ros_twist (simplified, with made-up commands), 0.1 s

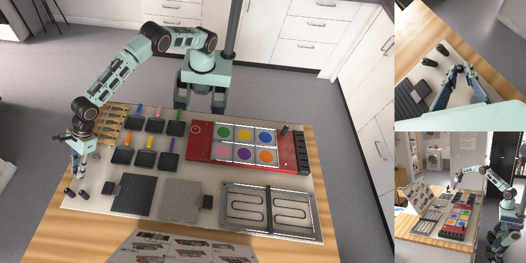R 714 -405 55, 44 -25 -86, -49 -87 0, 20. Base. Camera 1036 79 892, -57 -5 -82, -13 99 4

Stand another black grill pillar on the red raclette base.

twist: {linear: {x: -0.004, y: 0.010, z: 0.039}, angular: {x: 0.00, y: 0.00, z: 0.00}}
gripper: {position: 0.011}
cmd_vel: {linear: {x: 0.000, y: 0.000}, angular: {z: 0.00}}
